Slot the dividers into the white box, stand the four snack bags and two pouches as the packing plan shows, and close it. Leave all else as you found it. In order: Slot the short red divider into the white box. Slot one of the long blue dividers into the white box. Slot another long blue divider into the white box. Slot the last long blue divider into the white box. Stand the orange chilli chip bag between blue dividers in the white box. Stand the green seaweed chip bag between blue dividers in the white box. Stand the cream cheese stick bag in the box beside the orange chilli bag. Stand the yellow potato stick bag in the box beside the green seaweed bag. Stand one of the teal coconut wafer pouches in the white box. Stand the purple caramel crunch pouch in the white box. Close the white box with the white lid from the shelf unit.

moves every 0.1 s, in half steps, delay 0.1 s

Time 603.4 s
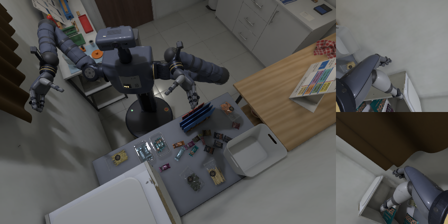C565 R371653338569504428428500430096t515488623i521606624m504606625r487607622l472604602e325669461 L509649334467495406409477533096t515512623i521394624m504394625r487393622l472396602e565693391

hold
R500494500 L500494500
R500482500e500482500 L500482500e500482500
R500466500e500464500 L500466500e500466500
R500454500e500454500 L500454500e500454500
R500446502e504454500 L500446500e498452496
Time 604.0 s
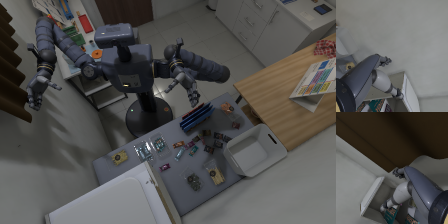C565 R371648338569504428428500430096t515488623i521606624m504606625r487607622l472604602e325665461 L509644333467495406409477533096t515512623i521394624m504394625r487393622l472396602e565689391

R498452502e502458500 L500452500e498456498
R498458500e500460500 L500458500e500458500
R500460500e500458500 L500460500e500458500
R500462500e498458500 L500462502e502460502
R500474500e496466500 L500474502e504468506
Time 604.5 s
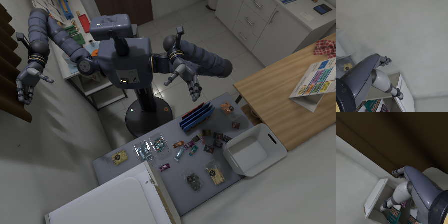C565 R371635338569504428428500430096t515488623i521606624m504606625r487607622l472604602e325651461 L509631333467495406409477533096t515512623i521394624m504394625r487393622l472396602e564675390

L500490500
hold
hold
hold
hold
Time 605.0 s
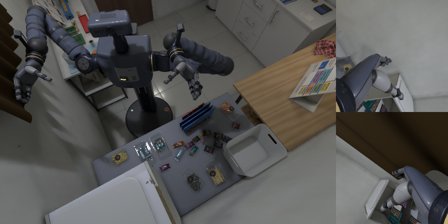C565 R371634338569504428428500430096t515488623i521606624m504606625r487607622l472604602e325649461 L509629333467495406409477533096t515512623i521394624m504394625r487393622l472396602e565673391

B498500500
B489500500
B474500500
B459500500
B449500500
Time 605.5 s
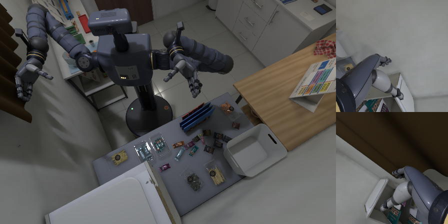C565 R371634345570504428428500430096t515488623i521606624m504606625r487607622l472604602e324649471 L509630341467495406409477533096t515512623i521394624m504394625r487393622l472396602e565673401

B445500500
B446500500
B453500500
B465500500
B480500500
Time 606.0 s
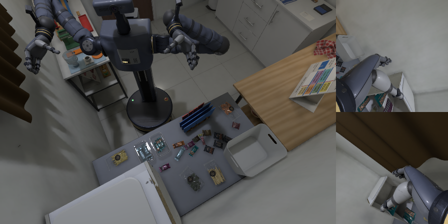C565 R370633373569503428428500431096t515488623i521606624m504606625r487607622l472604602e324649493 L508629369467494406409477533096t515512623i521394624m504394625r487393622l472396602e564673423

hold
hold
hold
hold
hold
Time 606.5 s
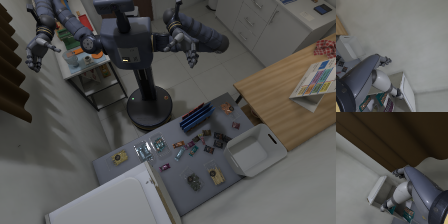C565 R370634374569504428428500431096t515488623i521606624m504606625r487607622l472604602e324649498 L508630370467495406409477533096t515512623i521394624m504394625r487393622l472396602e564673428

hold
hold
hold
hold
hold
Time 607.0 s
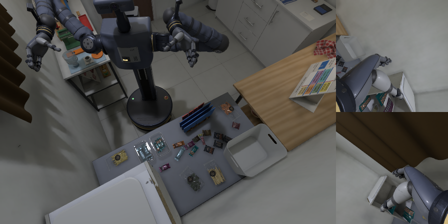C565 R370634375569504428428500430096t515488623i521606624m504606625r487607622l472604602e324649498 L508629371467495406409477533096t515512623i521394624m504394625r487393622l472396602e564673428

hold
Li501500500r500508501l500501501
Li502500500m501500500r500538496l502520507
Lm502500500r502563471l505552498
Li502500500r502554450l507563471
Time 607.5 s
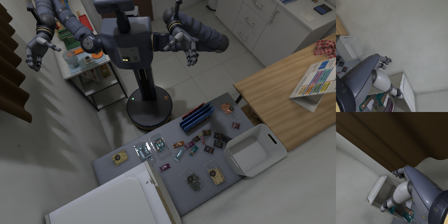C565 R370634375569504428428500430096t515488623i521606624m504606625r487607622l472604602e324649498 L508629371467495406409477533096t515512623i523395624m505394625r487433616l474419609e564673428

Lr502527451l505542452
Lr501505473l502514464
Ll500500482
Lr501500498l500499495
R504508494500496504500e486506486 Lt500492501i500511501m500508500r500500498l501499496
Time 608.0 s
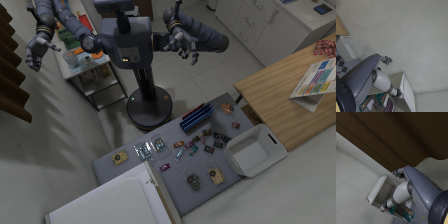C565 R370633375569504428428500430096t515488623i521606624m504606625r487607622l472604602e324649498 L508629371467495406409477533096t515512623i524395624m506394625r490460568l478462562e564673428

R512524482500488512500e459516463 Lt500488501i500515501m500512500
R517540470500482518500e439526437 Lt500488501i500513500m500512500
R519550462498478524500e434530425 Lt500488500i500511500m500512500
R523554460497476526500e449524427 Lt500487500i500512500m500512500
R525558459497474526500 Lt500487500i500512500m500512500
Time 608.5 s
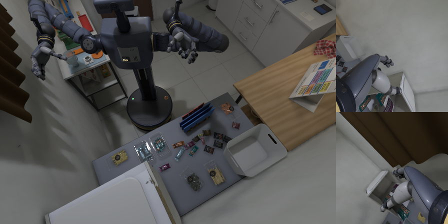C565 R375644368579516440442488420096t515488623i521606624m504606625r487607622l472604602e310655483 L508629371467495406409477533065t515494624i524415626m506412625r490460566l479461559e564673428

R527560463495474526500 Lt500488500i500512500m500512500
R527564465492476524500 Lt500489500i500512500m501512500
R523572466488476522500 Lt500490500i500512500m501512500
R517578466486476522500 Lt500491500i500512500m500512500
R515584468484476522500 Lt500490500i500506500m500511500
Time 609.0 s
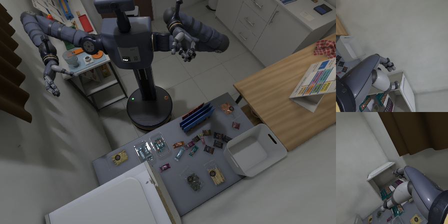C565 R382663359585531458467470411096t515488623i521606624m504606625r487607622l472604602e300665463 L508629371467495406409477533030t515477624i524434626m507431626r490460566l479461559e564673428

R517590472480478520500 Lt500490500i500504500m500506500
R518594476478482518500 Lt500496500m500504500
R514598480476486518500 Lt500496500
R510586484478490514500 Lt500497499i499503499m500504499
R506558492484496508500 Lt500498500i500501500m500501500
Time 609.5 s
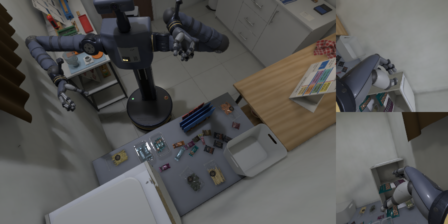C565 R386688353586538465488448415096t515488623i521606624m504606625r487607622l472604602e295692449 L508629371467495406409477533014t515468624i524439625m506439625r490460566l479461559e564673428

R502540498490500506500e500514496 Le500500500
R502534500492500504500e500492500 Li500499500
R504538500490498506500
R504550500490498506500
R502540498490500504500
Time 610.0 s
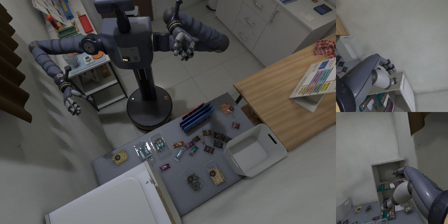C565 R387697352584539462491442419096t515488623i521606624m504606625r487607622l472604602e295695448 L509629371467494406409477533014t515468625i523439625m506439625r490460566l479461559e564673428

R500532498492500504500
R500532500492502506500e502530500 Le500500500
R500530502492502506500
R500532502492502504500
R498530500492502504500
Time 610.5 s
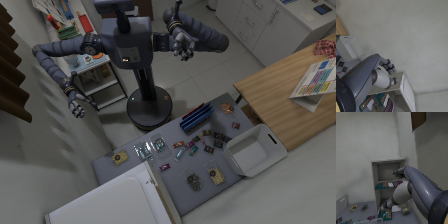C565 R387706352582539458492435424096t515488623i521606624m504606625r487607622l472604602e295702448 L508629371467495406409477533014t515468625i523439625m506439625r490460566l479461559e564673428

R498534500492504504500e508552508
R498556504488508508500e516584520
R498586510482512514500e533624539
R496602516480516518500e547634559
R492602520482520520500e559622571
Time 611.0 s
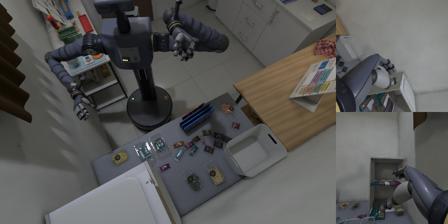C565 R386723353575540448493426433096t515488623i521606624m504606625r487607622l472604602e299722453 L508629371467495406409477533014t515468625i523439625m506439625r490460566l479461559e564673428

R493600526486522522500e566600579
R493598530488524522500e574586585
R491592534490524524500
R489588538495524526500e552532575
R489584542499524528500e513492552
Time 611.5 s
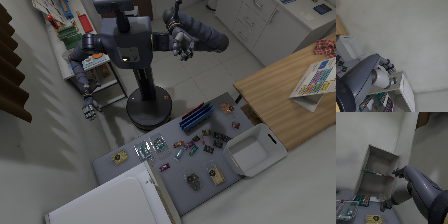C565 R383749360552547429496417444096t515488623i521606624m504606625r487607622l472604602e318749475 L508629371467495406409477533014t515468625i523439625m506439625r490460566l479461559e564673428

R489580544499522528500e509486546
R489576546501522528500e527496553
R491570548505520530500
R491566552507520532500
R491564552507520530500
